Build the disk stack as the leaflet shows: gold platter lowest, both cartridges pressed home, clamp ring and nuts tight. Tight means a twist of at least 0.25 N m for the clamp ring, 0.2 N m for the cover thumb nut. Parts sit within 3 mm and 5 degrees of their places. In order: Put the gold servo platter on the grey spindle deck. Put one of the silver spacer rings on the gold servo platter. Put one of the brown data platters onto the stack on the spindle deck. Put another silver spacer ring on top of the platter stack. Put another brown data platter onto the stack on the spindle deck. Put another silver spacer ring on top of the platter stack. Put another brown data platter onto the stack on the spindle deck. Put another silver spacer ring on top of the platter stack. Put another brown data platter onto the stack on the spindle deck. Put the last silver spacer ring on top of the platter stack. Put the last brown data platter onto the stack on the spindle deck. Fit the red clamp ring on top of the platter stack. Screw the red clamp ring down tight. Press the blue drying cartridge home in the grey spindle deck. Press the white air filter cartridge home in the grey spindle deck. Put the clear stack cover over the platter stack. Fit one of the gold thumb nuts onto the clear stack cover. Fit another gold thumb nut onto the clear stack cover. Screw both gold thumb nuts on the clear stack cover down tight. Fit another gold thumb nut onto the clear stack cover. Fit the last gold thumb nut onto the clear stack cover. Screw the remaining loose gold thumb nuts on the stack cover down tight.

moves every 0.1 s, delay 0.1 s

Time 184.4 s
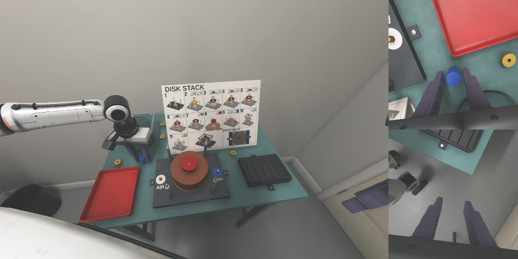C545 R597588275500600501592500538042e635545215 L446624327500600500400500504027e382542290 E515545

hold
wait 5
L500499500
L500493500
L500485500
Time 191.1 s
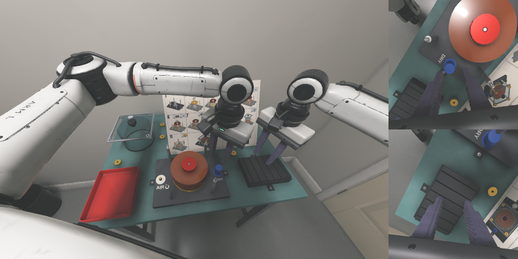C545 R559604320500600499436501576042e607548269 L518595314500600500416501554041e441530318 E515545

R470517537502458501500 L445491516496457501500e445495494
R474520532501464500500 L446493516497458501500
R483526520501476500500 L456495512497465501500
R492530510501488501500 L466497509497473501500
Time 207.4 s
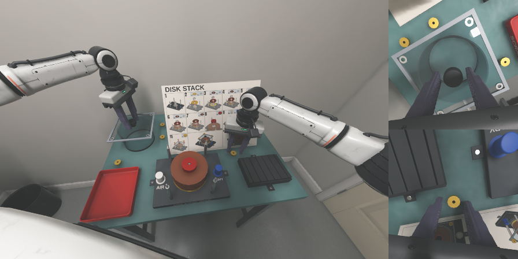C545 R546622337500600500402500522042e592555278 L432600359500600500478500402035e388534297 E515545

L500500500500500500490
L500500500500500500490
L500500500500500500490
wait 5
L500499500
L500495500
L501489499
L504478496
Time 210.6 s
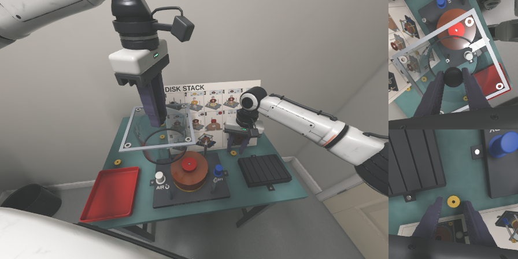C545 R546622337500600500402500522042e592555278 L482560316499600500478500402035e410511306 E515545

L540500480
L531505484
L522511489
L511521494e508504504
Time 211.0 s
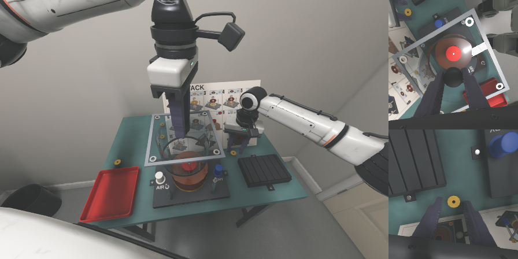C545 R546622337500600500402500522042e592555278 L495562309500600500478500402035e420508309 E515545

L504531498e500510504
L500537500e497515505
L499538500
L500536500
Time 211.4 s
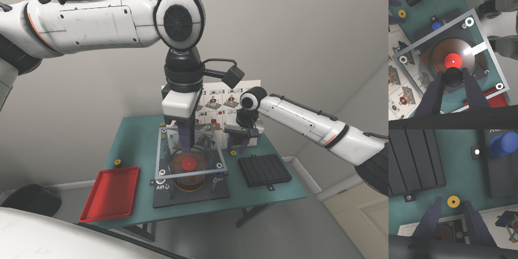C545 R546622337500600500402500522042e592555278 L497576308500600500478500402035e422513311 E515545

L500532500
L499523500
L500513499
L500505499
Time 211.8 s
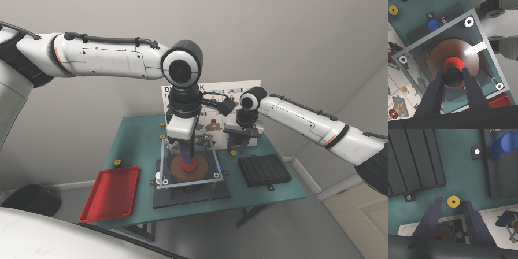C545 R546622337500600500402500522042e592555278 L497589308500600500478500402035e422520313 E515545

hold
hold
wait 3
L500498500500499500500
hold
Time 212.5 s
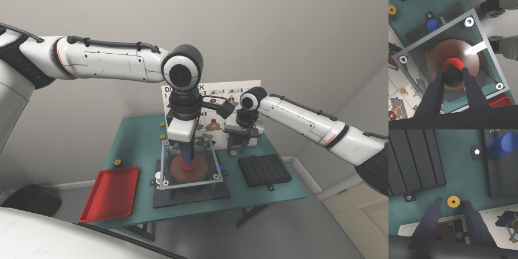C545 R546622337500600500402500522042e592555278 L497589308500600500479500402035e422520313 E515545

hold
hold
L500502500500501500500
L500504500
L500505500
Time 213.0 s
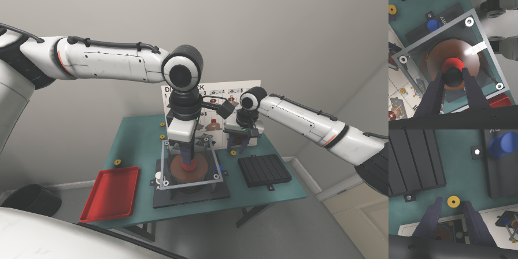C545 R546622337500600500402500522042e592555278 L497590308500600500478500402035e422521314 E515545

L500506500
L500507499
L500508500500500500521
L500507500
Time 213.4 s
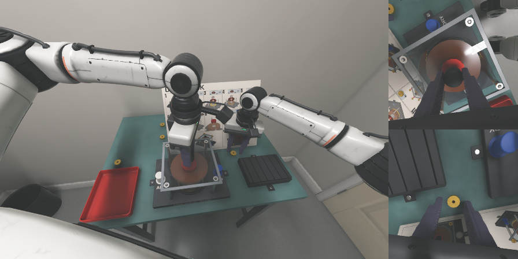C545 R546622337500600500402500522042e592555278 L497594308500600500478500402035e422523314 E515545

L500506500
Le501499500
hold
hold
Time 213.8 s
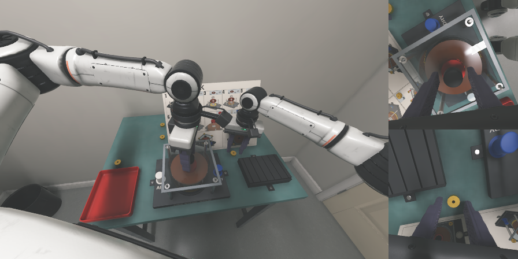C545 R546622337500600500402500522042e592555278 L497595309500600500478500402056e422523314 E515545

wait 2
L500499500500500500486
L500494500
L499487500
L497477503500497500500
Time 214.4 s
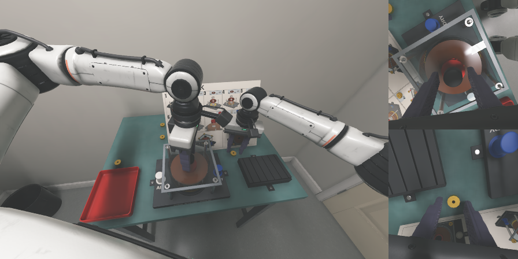C545 R546622337500600500402500522042e592555278 L497594308500600500478500402050e422522314 E515545

L493473509500494500500
L484480519500486500500
L474491529500478500500e477497491
L467498538500472500500e473500489
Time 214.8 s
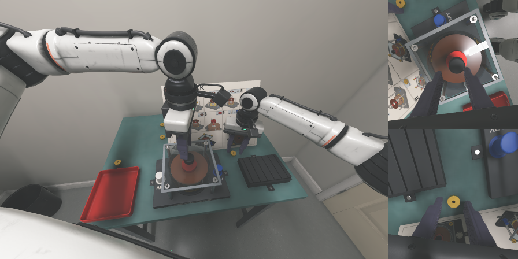C545 R546622337500600500402500522042e592555278 L492584314500600500494500400042e415519311 E515545

L463501544500468500500e473504489
L461502546500467501500e476506490
L460502546500467501500e480505491
L461502545500466500500e484503492
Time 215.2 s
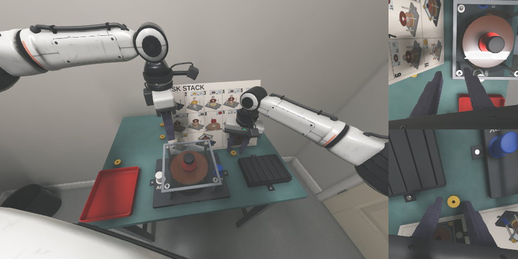C545 R546622337500600500402500522042e592555278 L475584333500600500540500408042e404520306 E515545

L461502545501466500500
L462501545501467501500
L463502543500469501500
L469502536501474501500
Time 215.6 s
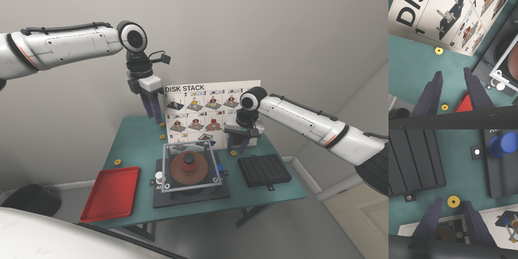C545 R546622337500600500402500522042e592555278 L458585353501600499580499440042e401523305 E515545

L476501528501480501500
L485500520501486501500
L491501516501488500500
L498501523501483500500
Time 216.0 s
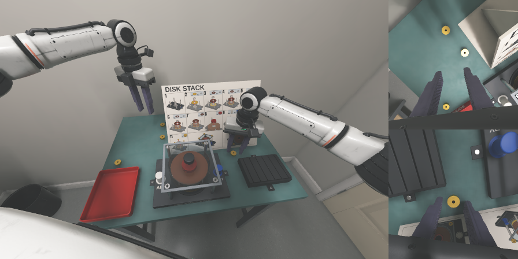C545 R546622337500600500402500522042e592555278 L449586364500600499594500465042e402523306 E515545

L505502533500477500500e530498515
L515504538500474501500e544500520
L521508537501475501500e549504519
L518520527501482500500
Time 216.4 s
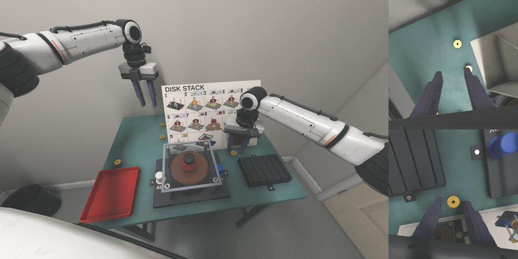C545 R546622337500600500402500522042e592555278 L452587378500600499600500499042e420524314 E515545

L510533516501490500500
L504547507501496500500
L502555502501499500500
L500553500
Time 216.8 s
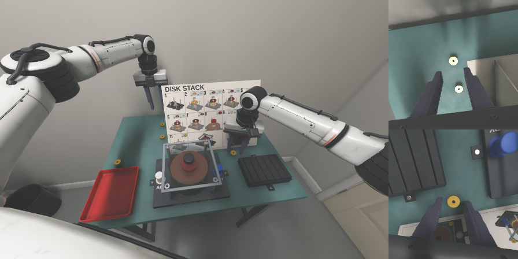C545 R546622337500600500402500522042e592555278 L456603384500600499599500513042e425534316 E515545

L500546500e502518502
L500532500e503512501
Re501497500 L501519500
L500509500
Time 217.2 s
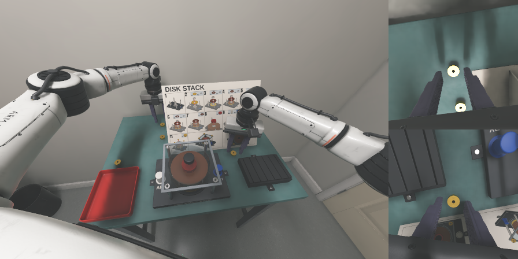C545 R546621337500600500402500522042e592554278 L456620384500600500599500513042e427540317 E515545

hold
hold
hold
R499504500 L500504500
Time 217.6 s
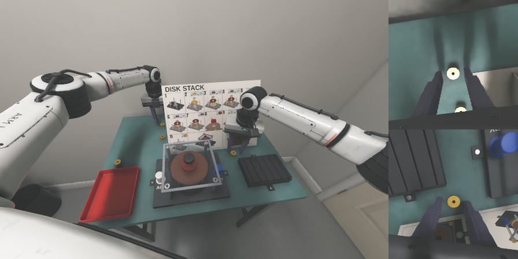C545 R546622337500600500402500522042e593554278 L456622384500600500599500513042e426540317 E515545

R499508499 L500508500
R500511499 L500510500
R500510500500500500460 L500510500500500500460
R500506500500500500460 L501506500500500500460
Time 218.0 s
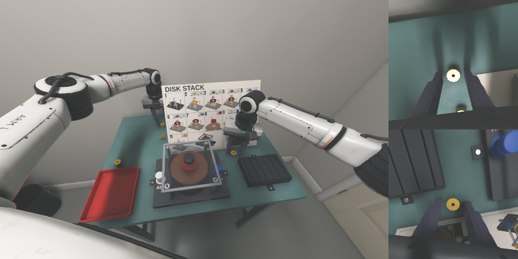C545 R546626337500600500402500522042e592556278 L456626384500600500599500513042e427543317 E515545

R500502500500500500460 L501502500500500500460
L500500500500500500471
R501500500500500500460
hold
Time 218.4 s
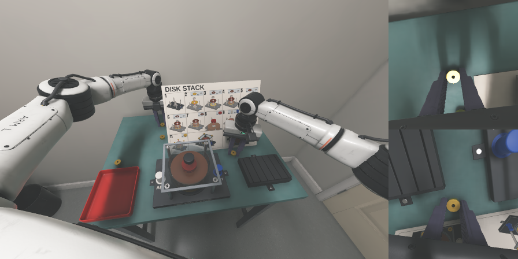C545 R546626337500600500402500522025e592556278 L457626384500600500599500513025e428543317 E515545

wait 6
R500499500 L500499500
R499493499 L499493500
R498485497500499500500 L498485498500499500500
R494473491 L492473493500495500500
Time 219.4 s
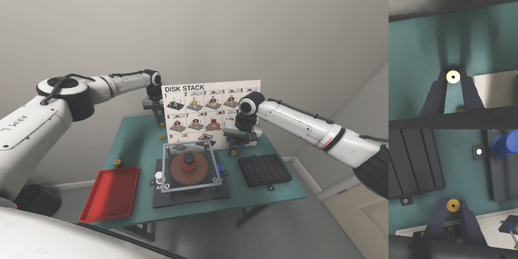C545 R545625336500600500402500522024e592556277 L456625384500600500599500513025e427542317 E515545

R489463484500498500500 L484464487500490500500
R482459473500496500500 L476460478500484500500
R477459465500495500500 L472462472500481500500
R474461461499495500500 L481468471499481500500e464479481
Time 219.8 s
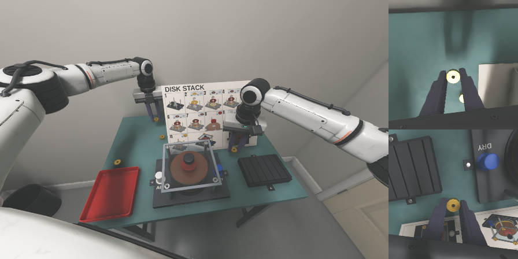C545 R539609327500600501401500517024e596549277 L448609377500600501595500531025e408532311 E515545

R473461460499495500500e498475504 L493475474499484500500
R473462460499495500500e496466505 L502483481499489500500
R474462460498495500500e495460503 L507487485499492500500
R474463461498495500500e492463503 L514486481499489500500
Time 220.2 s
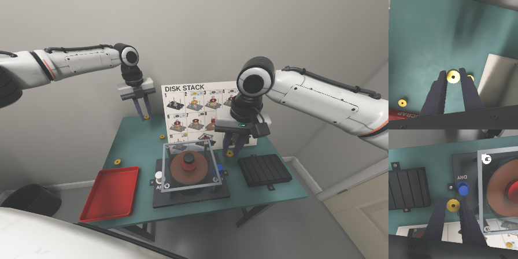C545 R528591310500600501400500510024e595535278 L446599367500600501586500550025e401526306 E515545

R476466464499496500500e489464502 L520482473499485500500
R480477470499497501500e490472501 L526478464500480500500
R485489477499497501500 L531477457500476499500
R491501487 L533476454499474499500
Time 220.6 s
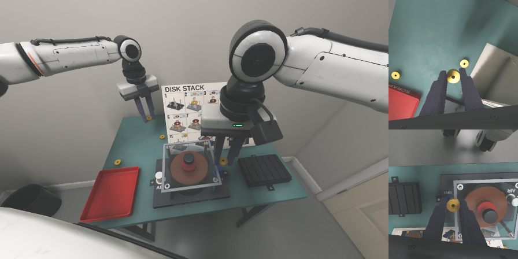C545 R519580296500600501400500504024e591524279 L455591354499600501571500570025e399522304 E515545

R495509494 L533477454499474500500
R498508499 L533478454499475500500
L532479457499476499500
R500500500 L526487464499480499500
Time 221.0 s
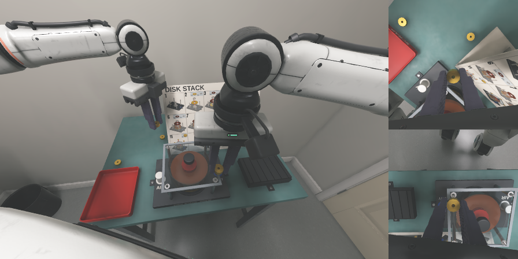C545 R517582293500600500400500503024e590526280 L469581334499600501540499592025e401516303 E515545

L519497473499485500500
L511506484499491500500e506494501
L506511493499496499500e502500501
L502508498500498499500
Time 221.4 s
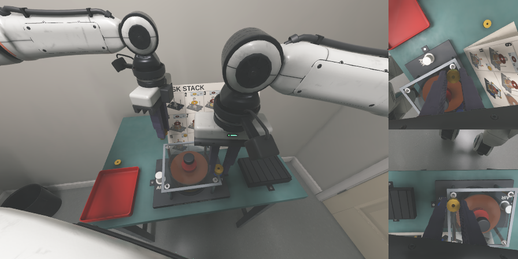C545 R517582293500600500400500503024e590526280 L476581324499600500521500598025e404513304 E515545

hold
L500500500500500500500
hold
R500501500 L500501500
R500506500 L500506500
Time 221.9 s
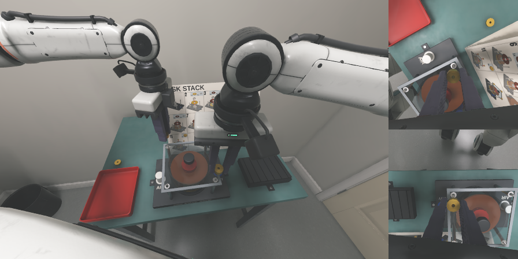C545 R517582293500600500400500503024e590526280 L477582324500600500520500598025e404514304 E515545

R500513500 L499513500
R500520500 L499520500
R500523500 L500524501
R500519500 L500519501
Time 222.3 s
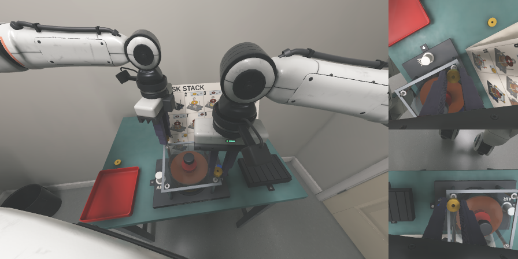C545 R517589293500600500400500503024e591530280 L476589324500600500520500598025e404517305 E515545

R500513500 L500513500
R500509500 L500509499
R500508500 L500509500
R500506500
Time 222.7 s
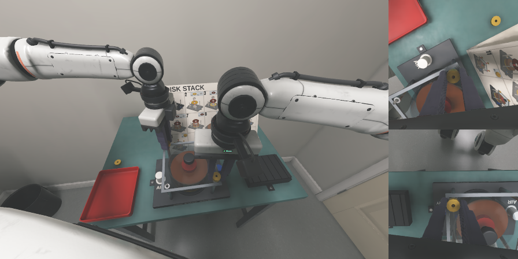C545 R517594293499600500400499503024e591533280 L476595324500600500520500598025e404519306 E515545

R500502500
hold
hold
R500501500500517500500 L500503500500517500500
